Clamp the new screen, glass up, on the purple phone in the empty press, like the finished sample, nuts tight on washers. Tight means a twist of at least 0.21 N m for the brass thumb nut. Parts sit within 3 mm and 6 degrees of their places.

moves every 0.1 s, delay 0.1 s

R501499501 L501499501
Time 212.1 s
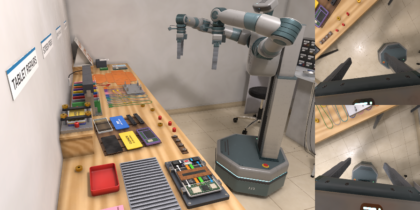C524 R542586690500600500522500597128e595532756 L581575568500600500522500598128e642523510

B501502502
B505506505
B511511511
B517517517
B522523522
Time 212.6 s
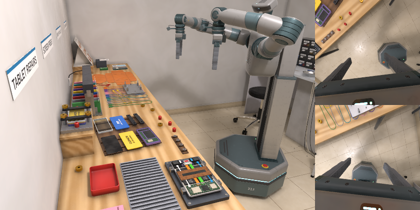C524 R539586684500600500520500598128e590532752 L580575563500600500520500598128e641522508

B527529527
L502499499 B531534532
B534538536
B537542539
B541545543
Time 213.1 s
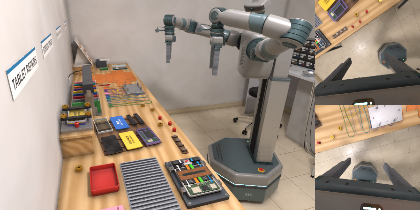C524 R517586651500600500509500600128e563532727 L572575535500600500508500600128e641523489

B544548546
B545551548
B546553549
B547554550
B548554550
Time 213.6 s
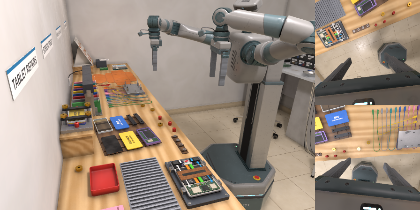C524 R494587597500600500491500600128e526532681 L568576493500600500491500600128e644523460

B547553550
B546552549
B545550548
B543548545
B540545542
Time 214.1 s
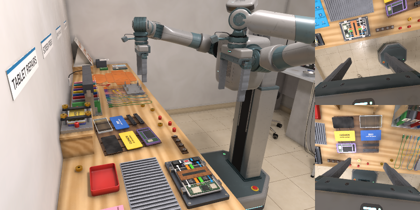C524 R480586537500600500473500596128e496532626 L572576448500600500473500596128e652523430

B537541539
B533536535
B529532530
B524527525
B520521521
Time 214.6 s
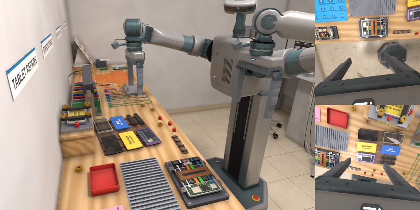C524 R477586493500600500460500592128e480532581 L580575417500600500460500592128e662523409

B515515516
B510510510
hold
hold
hold
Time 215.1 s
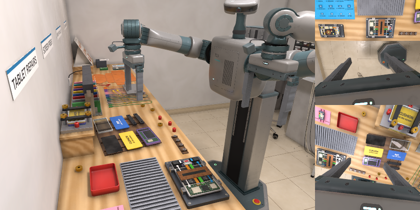C524 R477587479500600501457500590128e476532564 L583576408500600500456500590128e667522402

hold
hold
hold
R501499501
hold
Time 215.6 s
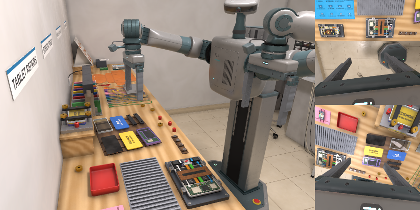C524 R477587480500600500457500590128e476532564 L583576408500600500456500590128e667523402

hold
hold
hold
R503502507500499500460
R506506514500498500460
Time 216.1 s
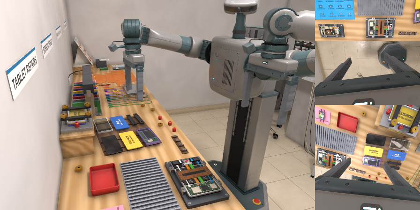C524 R477586480500600500457500590123e476532564 L583575408500600500456500590128e666523402

R510512527500495500460
R514518539500492500460
R519524550500489500460
R522528558500488500486
R525530563500487499500
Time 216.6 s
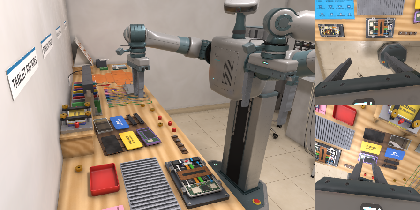C524 R481592490500600500450500587036e472535574 L583575408500600500456500590128e666523402

R525531565500486499500
R526532565500485499500
R526532566501485499500
R526533566501486499500e496520556
R526532566501486499500
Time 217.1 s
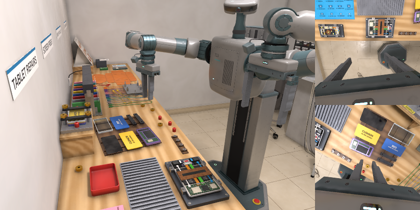C524 R490604515499600500434500576034e467544596 L583575408500600500456500590128e667523402

R526533566501486499500
R526534564500485499500
R524536561500486499500
R522539556500486500500
R518542546501487500500
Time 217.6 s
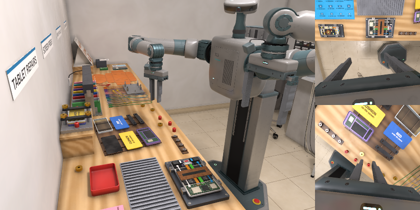C524 R500619542500600499420500560034e467552619 L583575408500600500456500590128e667523401

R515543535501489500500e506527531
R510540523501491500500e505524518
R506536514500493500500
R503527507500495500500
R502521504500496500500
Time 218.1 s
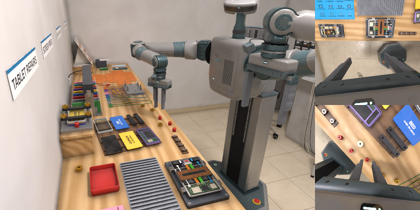C524 R504635553500600500412500548034e470563630 L583575408500600500456500590128e666523402

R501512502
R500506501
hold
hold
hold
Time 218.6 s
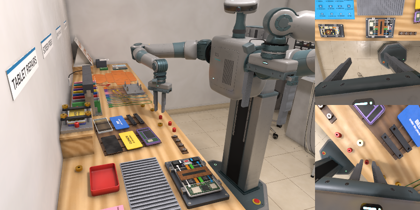C524 R504640554500600500411500546034e470567631 L583575408500600500456500590128e666523401

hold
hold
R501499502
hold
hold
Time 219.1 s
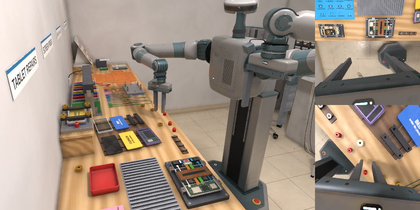C524 R504640554500600500411500546034e470567631 L583575408500600500456500590128e666523401

hold
R500495501
R500490501
R501482501
R501475501
R501473501
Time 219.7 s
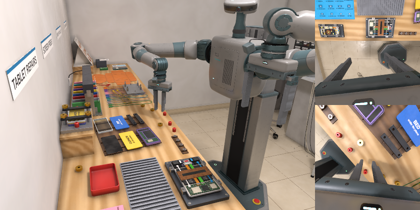C524 R504638554500600500411500546034e470565631 L583575408500600500456500590128e666523401

R500474501
R501480501
R500485501
R500491501
hold
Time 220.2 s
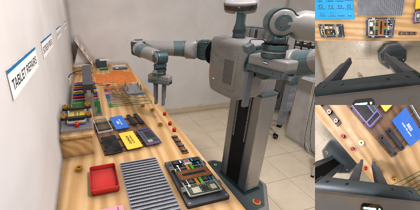C524 R504628554500600500411500546034e470560631 L583575408500600500456500590128e666523401

hold
hold
hold
B498500495
B492500481
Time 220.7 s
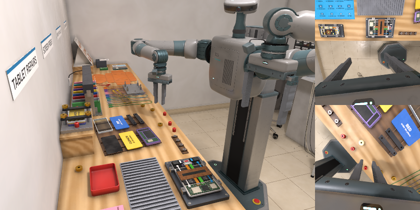C524 R504627554500600500411500546034e470559631 L583575408500600500456500590128e666523401

R501499502 B485499464
B480499454
B481499456
B487500469
hold
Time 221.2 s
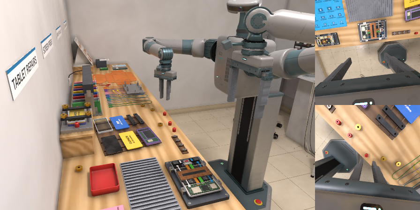C524 R513627574500600500418500558034e487559652 L571575419500600500469500595128e654523400

hold
hold
hold
hold
hold
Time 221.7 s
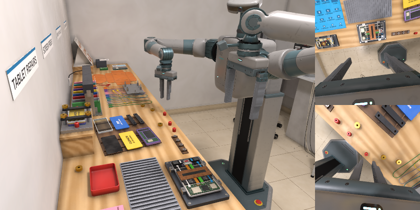C524 R513627574500600500419500558034e490559655 L570576418500600500470500595128e651523399

hold
hold
hold
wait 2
R500502497500499500500
R498506493500497500500
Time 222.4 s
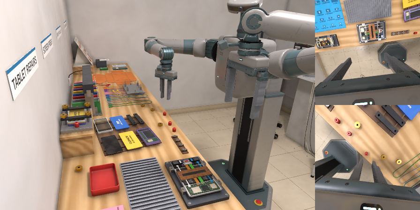C524 R513627574500600500419500558034e490559655 L570575418500600500470500595128e651523399

R497515489500494500500
R497522488500492500500
R498527490500491500500
R499526494499491500500
R500522498499493500500
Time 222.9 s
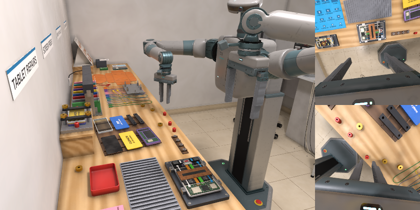C524 R512633570500600501415500552034e489563651 L570575418500600500470500595128e651523399

R501516500499495500500
R501509501
R500505501
hold
hold
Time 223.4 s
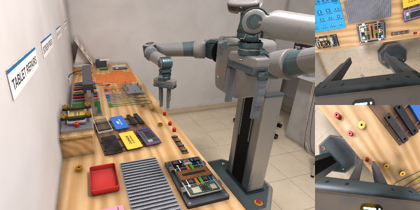C524 R512639569500600500411500546034e489568651 L570575418500600500470500595128e651523399

hold
hold
R501504501
R502509501
R502516501
R502522501
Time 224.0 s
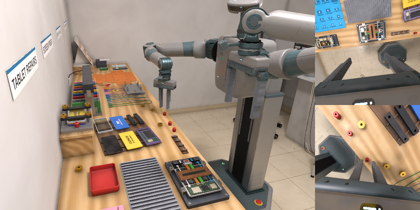C524 R512640569500600500411500546034e489568651 L570575418500600500470500595128e651523399

R501523501
R501520501
R501515501
R500510501
R501506501
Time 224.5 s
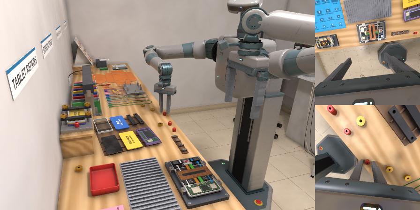C524 R512649569500600500411500546034e490574651 L570575418500600500470500595128e651523399

hold
hold
R500500501500500500479
hold
hold
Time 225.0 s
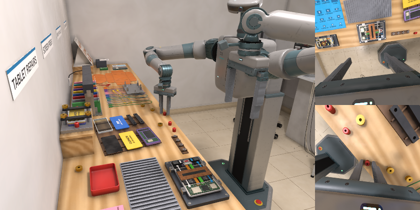C524 R512651569500600500411500546026e490575651 L570575418500600500470500595128e651523399

hold
R501498501
R501492501500500501492
R500484501500501501500e497486500
R499470503500505500500
R496458508500510500500
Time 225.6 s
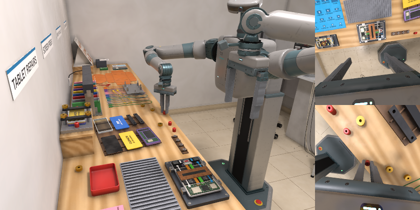C524 R512648569500600500412500547019e490574651 L570575418500600500470500595128e651523399

R489450519500517500500
R482450531500521500500
R474458543500524499500
R469469552500525499500
R465480557500526500500
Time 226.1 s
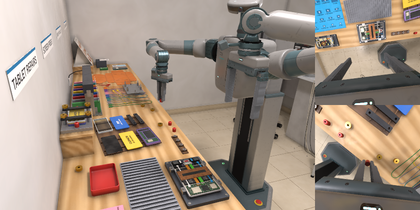C524 R506630579500600500426500567019e493562661 L570575418500600500470500595128e651523399

R464488560501526500500e539491555
R463494561501526501500e540493551
R462497561501526501500
R462499561501526501500
R462499562501526501500
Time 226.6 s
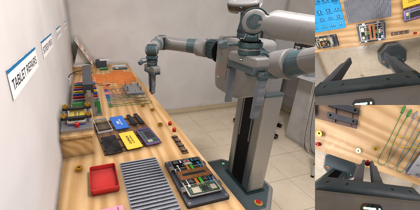C524 R491626602500600500454500589019e508558683 L570575418500600500470500595128e651523399

R462499562500526500500
R462499562500526501500
R462499562500526501500
R463499561501525501500
R463499561501525500500
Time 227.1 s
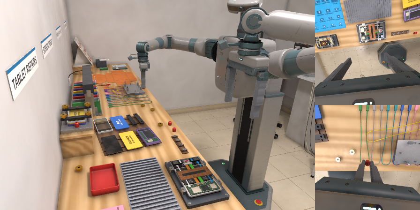C524 R475626626500600500488501599019e522559695 L570575418500600500470500595128e651523399

R462499561501526500500e513497510
R462499561501526501500
R462499561501526501500
R462499561501526501500
R462499561501526501500
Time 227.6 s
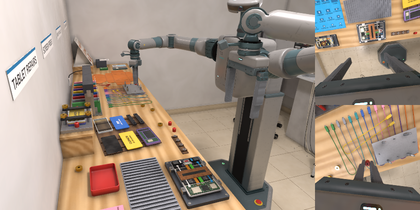C524 R461626647501600500519500598019e527558700 L570575418500600500470500595128e651523399

R463499559501525501500
R465499555501524501500
R469499550501521501500
R473500544501518501500
R478504536501515501500
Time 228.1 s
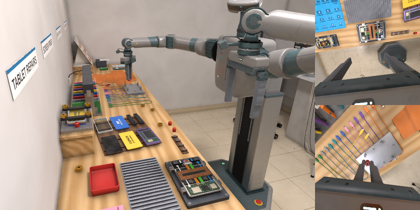C524 R445626671501600500553500585019e526559699 L570575419500600500470500595128e651523399

R482507528501511501500
R489510518501508501500
R494510509e495500497
R498507503
hold
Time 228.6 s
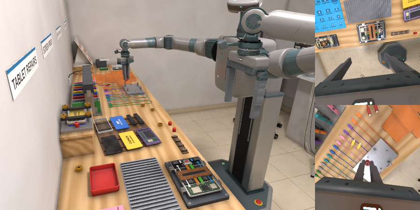C524 R439629680500600500563499577019e523560696 L570575419500600500470500595128e651523399

R501501500
R501500500
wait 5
R502498499
hold
hold
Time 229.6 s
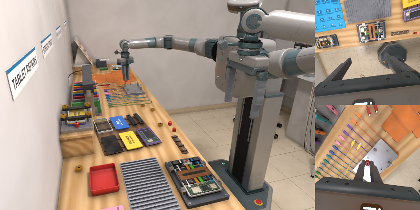C524 R439631680500600501564500577019e523559696 L570575419500600500470500595128e651523399

hold
hold
R501503501500501500500
R501508503
R501516503
R501521502
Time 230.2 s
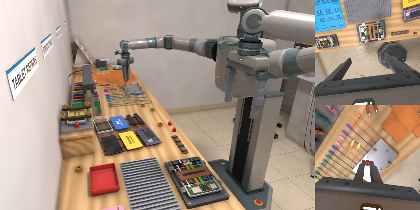C524 R439632681500600501564499577019e523560696 L570575418500600500470500595128e651523399

R501522501
R501520500
R501515500
R502510500
R501505500
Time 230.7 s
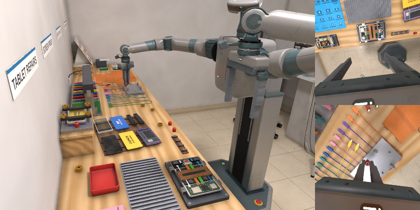C524 R439640681500600501564499577019e522562696 L570575419500600500470500595128e651523399

hold
R501501500499500500500
hold
hold
hold
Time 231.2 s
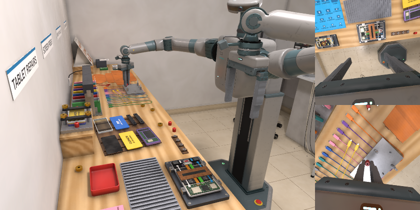C524 R439641681500600500564500577019e522562696 L570575419500600500470500595128e651523399

hold
R501501500
R500503499
R500505499
R500506499
R501506500
R501506500
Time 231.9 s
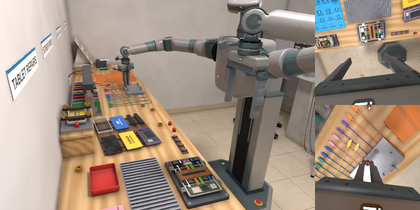C524 R439643681500600500564500577019e522563696 L570575419500600500470500595128e651523399

R501506500
R501506500
R501506500
R501506500
R501504500
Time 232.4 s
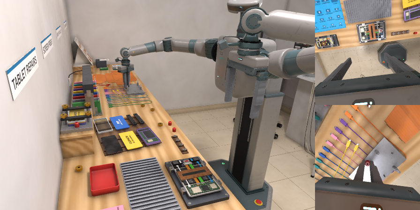C524 R439646681500600500564500577019e522564695 L570575419500600500470500595128e651523399

R501502500
hold
hold
R501499500
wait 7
R501499500500500500515
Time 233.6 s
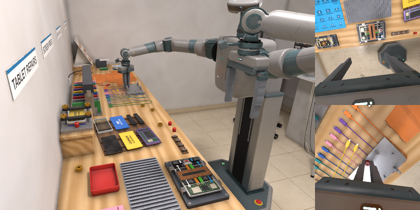C524 R439647681500600500564500577019e522564695 L570575419500600500470500595128e651523399

hold
hold
hold
R501497500
R501492500
R501484500
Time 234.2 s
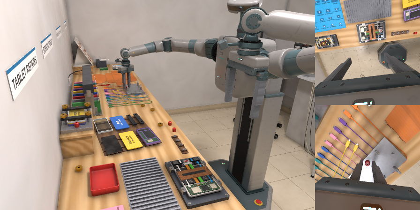C524 R439647681500600500564500577034e522564695 L570575419500600500470500595128e651523399

R501470500501499500500
R502457497501497500500
R507448486500492500500
R514447473500487500500
R523458459500482500500
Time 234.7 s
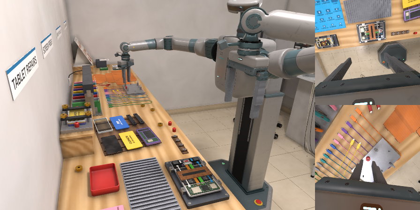C524 R440635680500600500562500578034e523561696 L570575419500600500470500595128e651523399

R530472448500480500500
R534485440500479500500
R536493436500478500500
R537497435499478499500
R538499434499478499500e494498496
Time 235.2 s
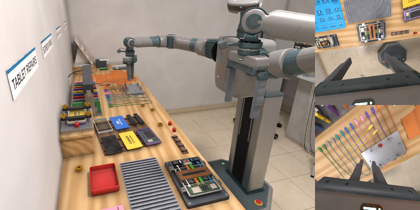C524 R452624658499600501537499593034e526559699 L570575418500600500470500595128e651522399

R538500434499478499500e490498494
R537501434499478499500e486498490
R537501434499478499500e481500486
R537500434499478499500e478500483
R537500434500478499500
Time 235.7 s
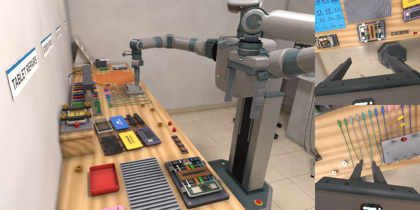C524 R465624635499600501511499599034e523558697 L570575418500600500470500595128e651522399

R537499434499478499500
R537499434499478499500
R537500435499479499500
R537500435500478500500e463499463
R537500435500478500500
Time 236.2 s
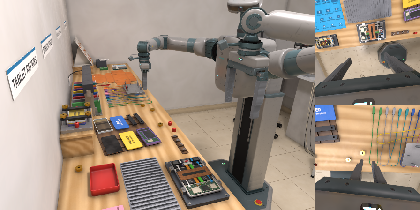C524 R480624606500600501478499598034e512559687 L570575418500600500470500595128e651522399

R537499435499478500500
R537499435499478499500
R536499435499479499500
R536500435499478499500e462499436
R537500435499478499500e465498431
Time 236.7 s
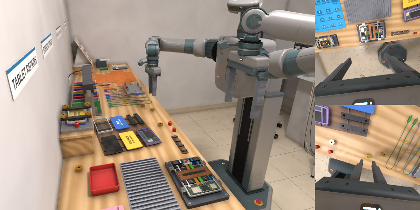C524 R493624583500600501453499588034e497559668 L570575418500600500470500595128e651523399

R537499436500478500500e468498427
R537499436500479500500
R536501436500479500500
R535506438499479500500
R533512442499479500500
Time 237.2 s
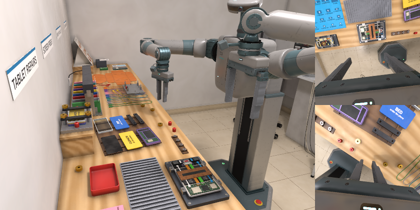C524 R509624555500600501427499568034e484558638 L570575418500600500470500595128e651523399

R528522452499481499500
R522529463499484499500
R515532477499488500500
R508530487499491500500
R505525495499494500500e501516494
